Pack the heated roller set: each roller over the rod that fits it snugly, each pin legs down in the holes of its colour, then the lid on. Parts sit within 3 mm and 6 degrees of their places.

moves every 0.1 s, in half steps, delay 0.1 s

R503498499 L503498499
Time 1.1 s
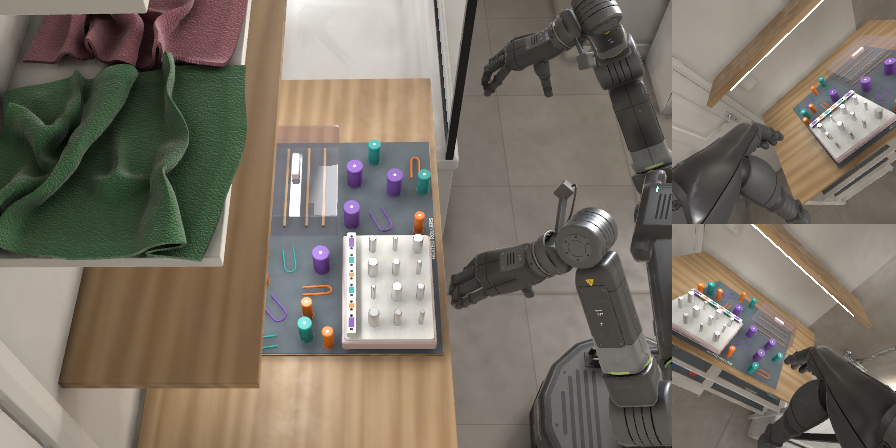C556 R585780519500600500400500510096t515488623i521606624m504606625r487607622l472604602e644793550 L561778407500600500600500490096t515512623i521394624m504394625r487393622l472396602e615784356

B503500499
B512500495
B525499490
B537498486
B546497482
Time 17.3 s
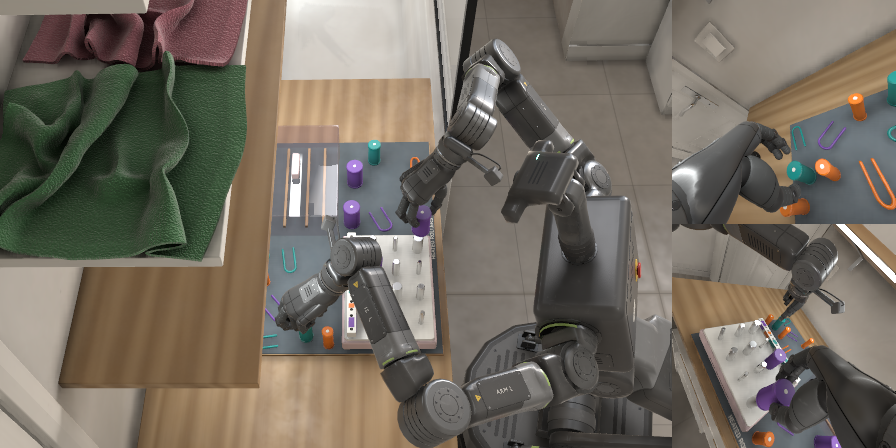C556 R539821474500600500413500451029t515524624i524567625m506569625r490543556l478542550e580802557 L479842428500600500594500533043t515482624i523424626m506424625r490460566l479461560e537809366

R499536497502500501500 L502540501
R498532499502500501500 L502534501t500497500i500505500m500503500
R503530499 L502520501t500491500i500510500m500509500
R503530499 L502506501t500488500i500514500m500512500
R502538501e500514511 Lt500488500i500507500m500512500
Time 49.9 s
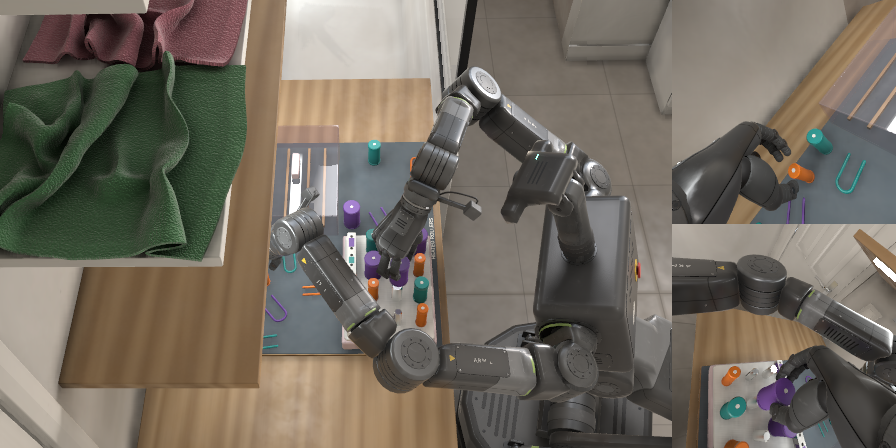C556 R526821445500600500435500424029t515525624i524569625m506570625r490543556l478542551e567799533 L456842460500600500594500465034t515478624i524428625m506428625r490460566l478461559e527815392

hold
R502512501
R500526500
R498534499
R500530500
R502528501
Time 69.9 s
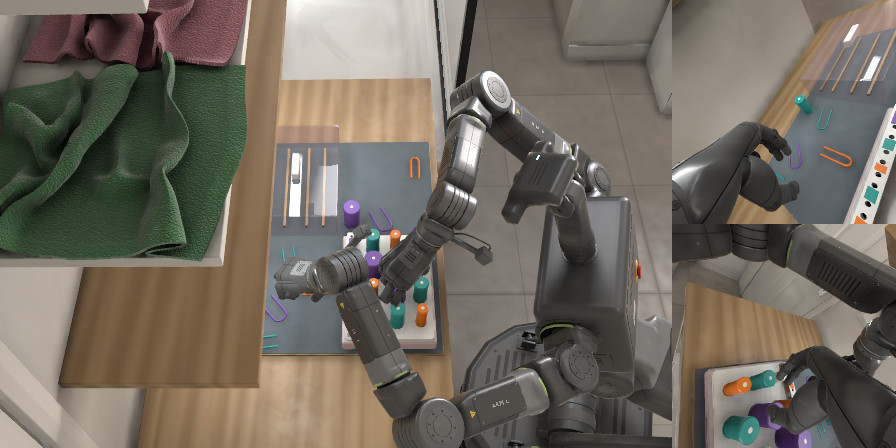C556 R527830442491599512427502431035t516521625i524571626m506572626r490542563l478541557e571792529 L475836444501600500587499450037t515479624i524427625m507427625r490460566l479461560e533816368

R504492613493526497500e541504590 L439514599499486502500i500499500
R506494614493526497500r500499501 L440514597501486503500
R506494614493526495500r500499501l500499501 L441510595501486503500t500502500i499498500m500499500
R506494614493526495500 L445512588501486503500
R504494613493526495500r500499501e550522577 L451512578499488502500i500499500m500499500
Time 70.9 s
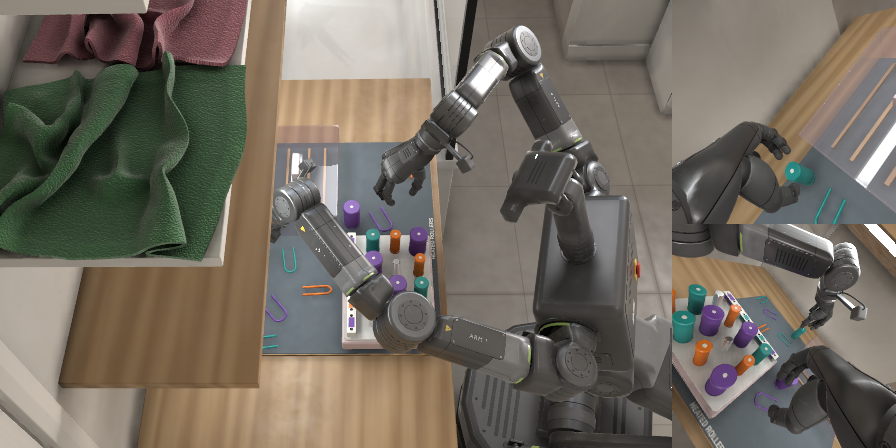C556 R529828496499600501405500468036t516521625i524572626m506572626r490540566l479539560e594801567 L454842477500600500594500465041t515482624i524425625m507425625r490460566l479461560e527817412

R502496533498508499500e518506515
R503498516500504500500
hold
hold
hold
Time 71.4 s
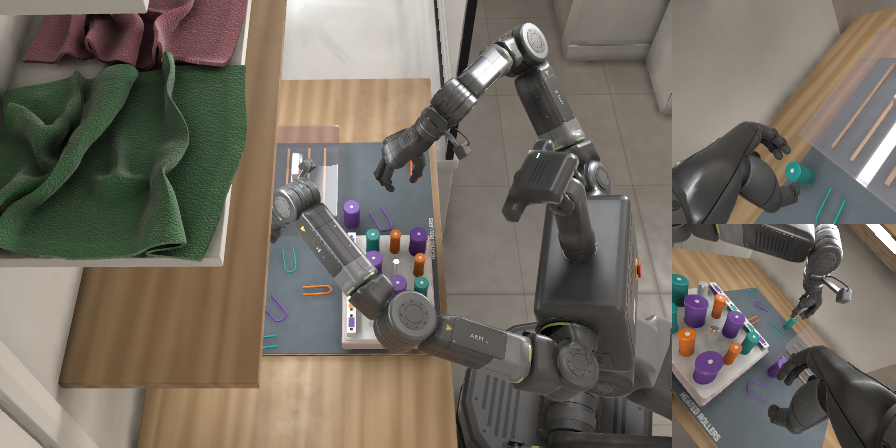C556 R529828500500600500404500471036t516521625i524572626m506572626r490540566l479539560e597802569 L454842477500600500594500465041t515482624i524425625m507425625r490460566l479461560e527817412

hold
hold
R501496496 L503496497
R500496494 L502496494
R500496494 L502496494
hold
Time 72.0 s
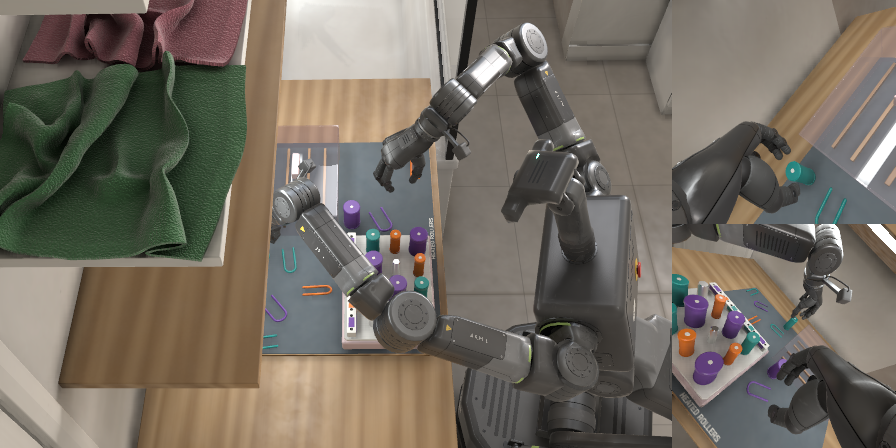C556 R529828500500600500404500471036t516521625i524572626m506572626r490540566l479539560e597802569 L454842477500600500594500465041t515482624i524425625m507425625r490460566l479461560e527817412

R503498497
hold
hold
L501514496
L501530496
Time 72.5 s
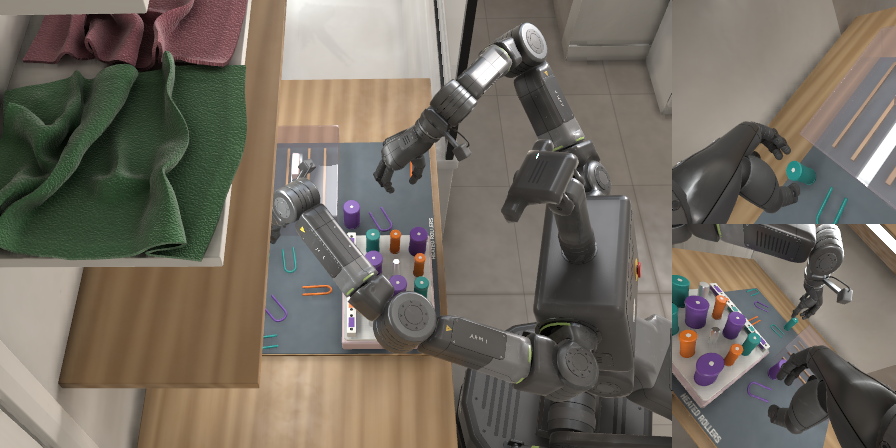C556 R529828500500600500404500471036t516521625i524572626m506572626r490540566l479539560e597802569 L454842477500600500594500465041t515482624i524425625m507425625r490460566l479461560e527817411

R501498498 L501540496e492516486
L503534499
L503520499
hold
hold
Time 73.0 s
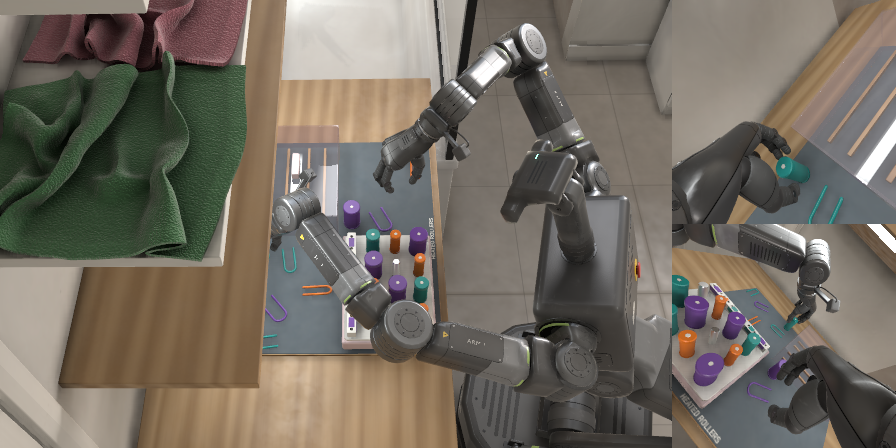C556 R529828500500600500404500471036t516521625i524572626m506572626r490540566l479539560e596802569 L454850477500600500594500465041t515482624i524425625m507425625r490460566l479461560e526819408

Lt500497500i500503500m500503500
Lt500492500i500508500m500508500
Lt500488500i500512500m500512500
Lt500489500i500512500m500512500
Lt500492500i500505500m500505500
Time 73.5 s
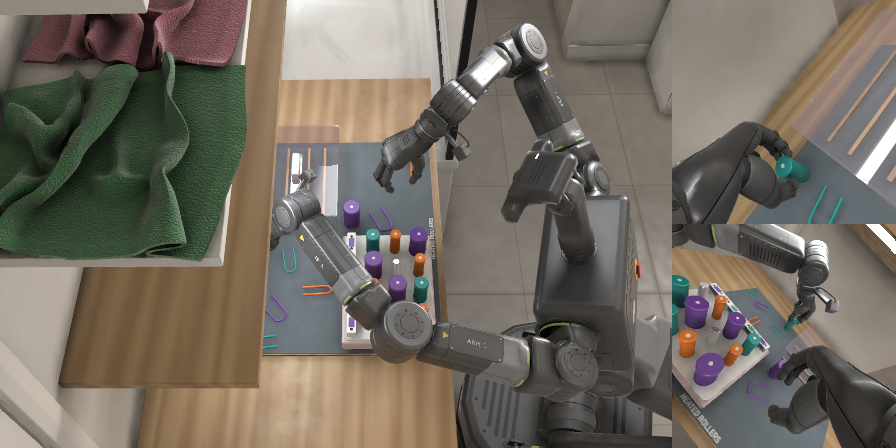C556 R529828500500600500404500471036t516521625i524572626m506572626r490540566l479539560e596802569 L454850477500600500594500465023t515473624i524435626m507435626r490460566l479461560e526820408

Lt501499499i499501499m499501499
Lt501493498i499503499m499503498r500500498l500500498
Lt501488496i499506498m499506497r500500497l500500497
L503494497t501487496i499507498l501500497
L503480497t501486497i499508498m500508498r500500497l501499497
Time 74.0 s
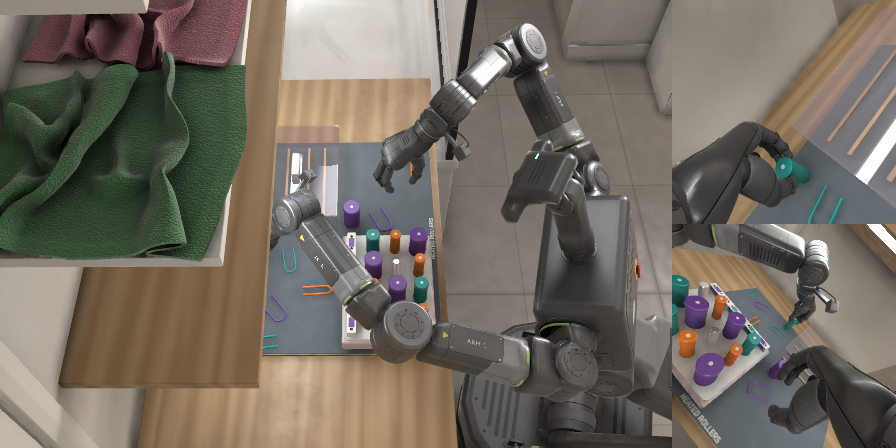C556 R529828500500600500404500471036t516521625i524572626m506572626r490540566l479539560e596802569 L454850477500600500594500465021t515472624i524436625m506435625r490460564l479461558e526820408

L508462497t501488497r500500497
L529450492500508500500l500500498
L554448486500514500500t500487497m500507497r500500497l500500498
L575450477502520501500
L590452476502524501500r500499497l500499498e507476426
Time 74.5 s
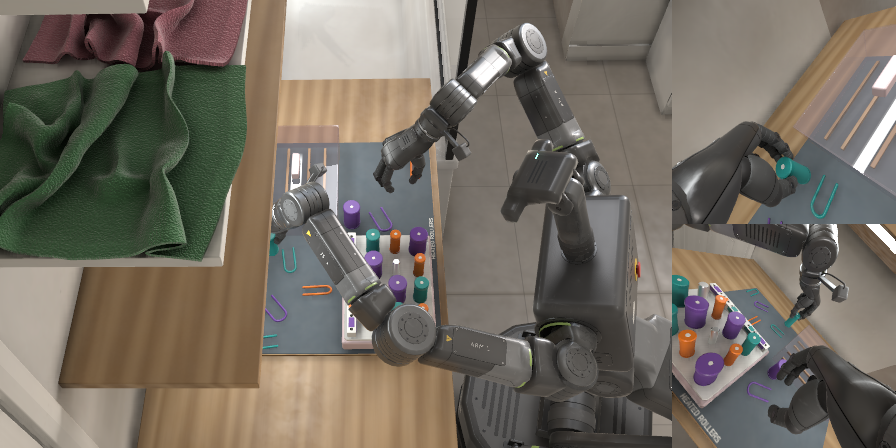C556 R529828500500600500404500471036t516521625i524572626m506572626r490540566l479539560e597802569 L461840475500600500591500459020t515472624i524437625m506436626r490460560l479460554e527816405

L598456473500528500500
L602456474499528497500
L602460474499528497500r499499498l500499498
L602458474501528498500e514490445
L602458474501530498500e517486449
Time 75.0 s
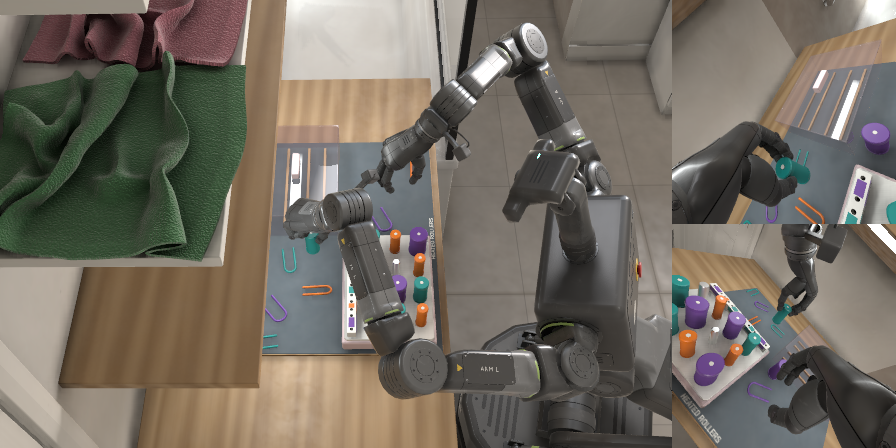C556 R529828500500600500404500471036t516521625i524572626m506572626r490540566l479539560e597802569 L487829468499600500578501438020t515472624i524437625m506436625r490459556l478459551e530811384

L602458474501530498500r500498499
L602456474500528500500
L604460473498528499500
L599460475499528497500
L594466478501526498500e516488474
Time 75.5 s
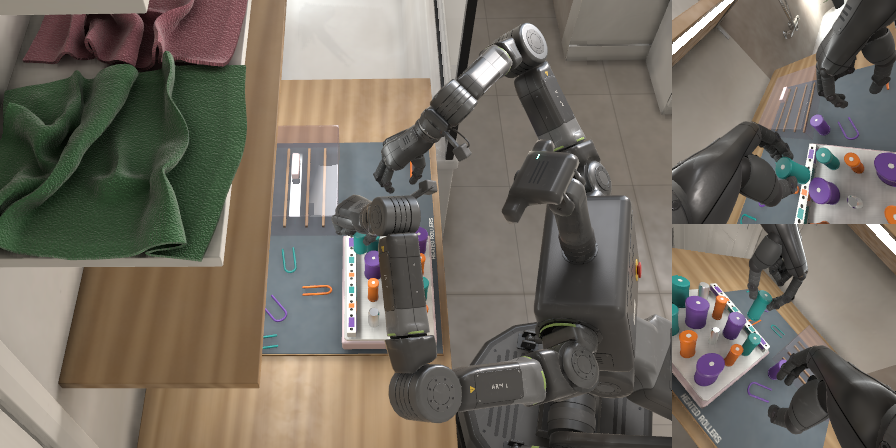C556 R529828499500600500404500471036t516521625i524572626m506572626r490540566l479539560e596802569 L510820463499600500562501422020t515472624i524437625m506436625r490457556l478459551e534808375

L582480480501522498500
L568496483501520498500
L540514490
L517526496
L504522500
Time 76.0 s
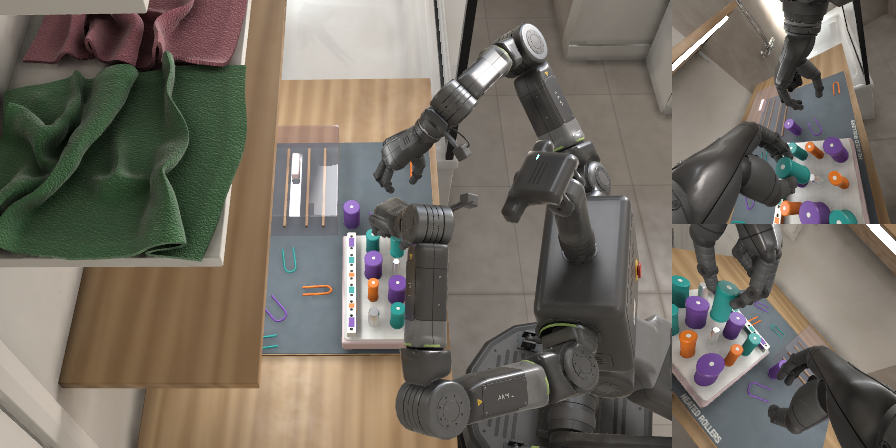C556 R529828499500600500404500471036t516521625i524572626m506572626r490540566l479539560e596802569 L526819459500600501550501413020t515472624i524437625m506436625r490457556l478459551e536808369

hold
hold
hold
hold
L500498500
hold
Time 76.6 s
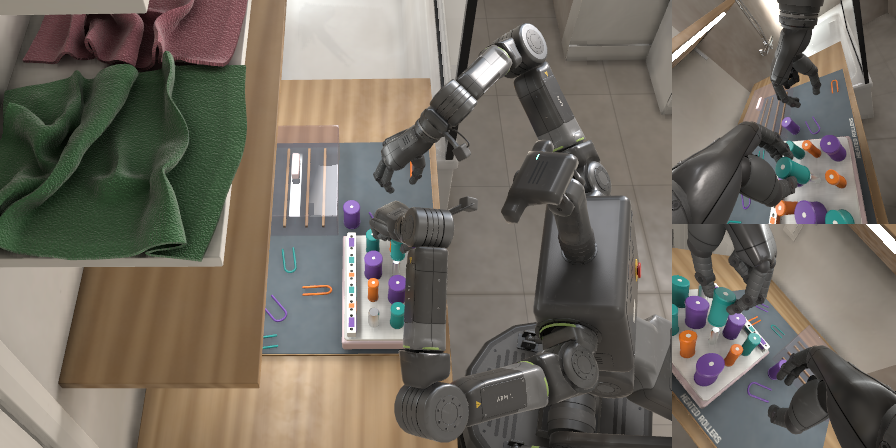C556 R529828499500600500404500471036t516521625i524572626m506572626r490540566l479539560e596802569 L526821459500600501550500413020t515472624i524437625m506436625r490457556l478459551e536809368

L500500500
hold
hold
hold
R498500499500510500500 L504512501499502504500
R492504499500520500500i500501500m500501500 L504524501500502506500
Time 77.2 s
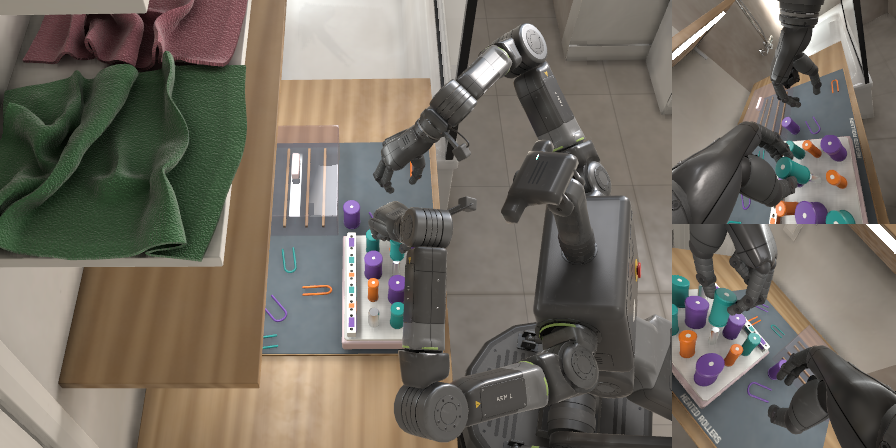C556 R529828500500600500404500472036t516521625i524572626m506572626r490540566l479539560e596802568 L526822459500600500550500413020t515472624i524437625m506436625r490457556l478459551e536810368

R482508497500536500500 L504532501500500504500
R475512497502548501500t499498500i500502500m500502500 L503530499
R467516496502564501500i500502500 L503528499
R461520496500578500500e447480443 L503530499
R455522494500584500500t500498500i500502500m500502500e436484433 L503538499e499516487
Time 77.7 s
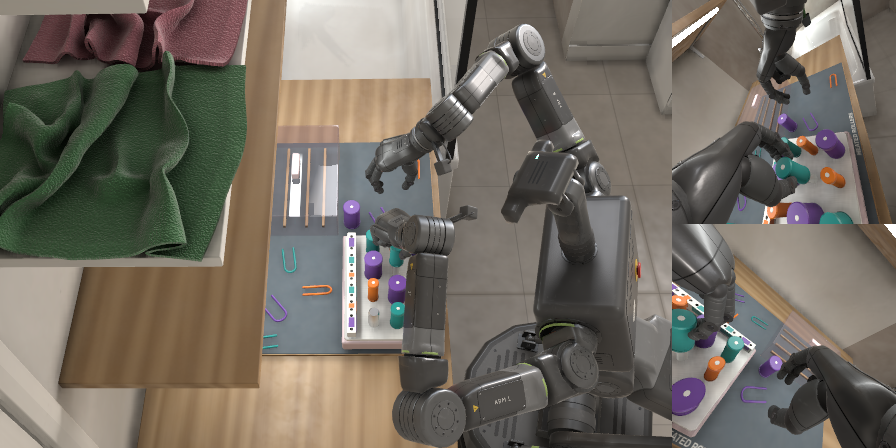C556 R524831499500600500400500505039t515520625i524574626m506574626r490540566l479539560e593797563 L526829460498600500549501413020t515472624i524437625m506436625r490457556l478459551e535813366

R455524496500586500500 L503548499e497522486
R455522496502588501500t500497500i500502500m500503500 L503544499e499518487
R456520496502588501500t500498500m500501500 L503534499t500490497i499505498m500505498
R456522496502586501500t500497500i500503500m500502500 L502516501t500497499i500502499m500502499
R458522497499582502500i500502500 Lt500501500i500499500m500499500
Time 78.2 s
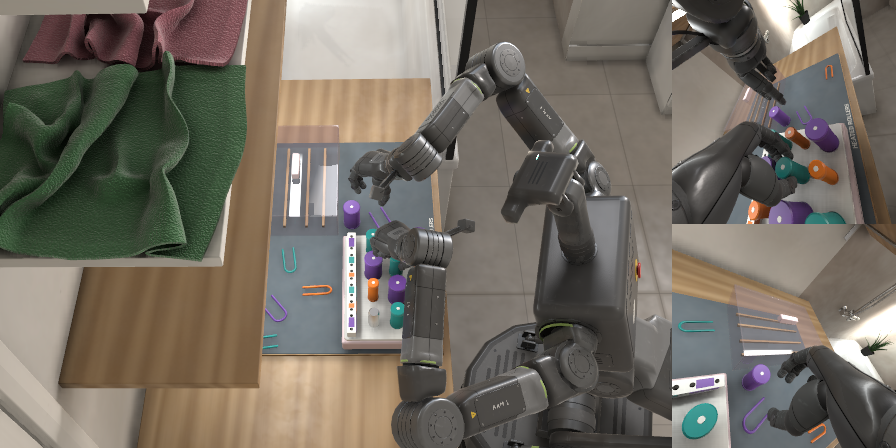C556 R511837498501600500436500577044t515517625i524576626m507577626r490540566l479539560e575792539 L526840459498600500549501413021t514472624i524436625m506436626r490457556l478459551e535817363

R465518497501570503500t500498500i500502500m500502500 L504498501t500501500i500499500m500499500
R475514499502556501500 Lt500502500i500498500m500498500
R483508500500538500500i500501500 Lt500502500i500498500m500498500
R491504501499524502500 L502494501t500505500i500493500m500494500r500501501l500501501
R497500501 L502476501r500501502l501502503
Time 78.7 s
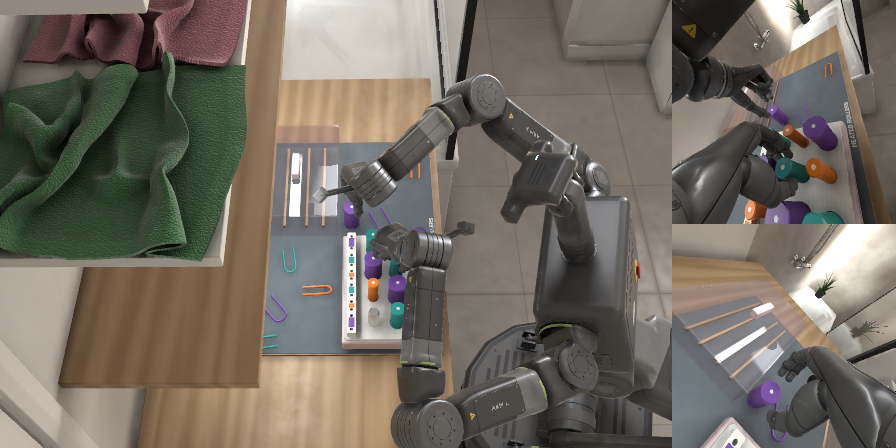C556 R504841497501600500479500598049t515515625i524579626m507579626r490540566l479539560e567795526 L526840459498600500549501413026t514475624i525434625m506433626r490457556l478459551e535817363

R501500503500502500500 L503458497t501503500i499495500r500502506l500502505
R501498503 L508450478r500501504
R502498501500500500500 L513454454r500503504l500500502
L518468423r500502503l501500502
L524480402r500501503
